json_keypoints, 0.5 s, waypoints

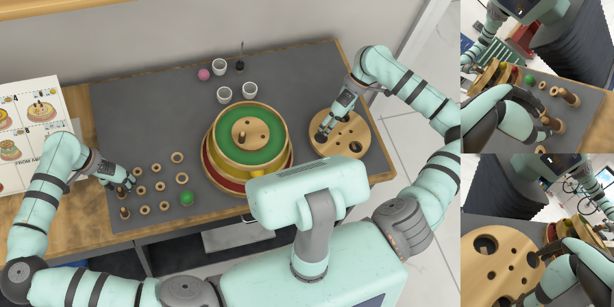R 466 -312 67, 0 0 -100, -39 92 0, 78, tips 13 -6 104, 18 85 106, 4 85 105. L 482 287 68, -1 0 -100, 39 92 0, 24, tips 13 -21 105, 20 -58 105, 5 -58 106. Base. Camera -42 256 1226, 40 -20 -89, -36 -93 5
{"right": {"points": [465.9, -312.2, 187.0, 485.8, -357.0, 66.9, 447.2, -266.5, 67.1], "thumb": [12.8, -6.1, 104.1], "index": [18.0, 84.9, 105.5], "middle": [3.5, 85.0, 104.9]}, "left": {"points": [483.0, 286.6, 188.4, 490.9, 307.1, 68.4, 473.7, 266.3, 68.5], "thumb": [13.0, -21.4, 104.8], "index": [20.4, -58.3, 105.1], "middle": [5.0, -58.1, 105.6]}, "base": [0.0, 0.0, 0.000]}

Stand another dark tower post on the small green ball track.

{"right": {"points": [466.1, -312.2, 186.9, 485.9, -356.9, 66.8, 447.3, -266.3, 67.0], "thumb": [12.7, -6.2, 104.1], "index": [18.0, 84.7, 105.6], "middle": [3.5, 85.4, 105.2]}, "left": {"points": [482.5, 287.3, 167.8, 485.9, 296.6, 47.8, 478.1, 278.1, 47.8], "thumb": [13.0, -29.2, 104.3], "index": [20.0, -48.7, 105.1], "middle": [4.9, -49.3, 105.2]}}
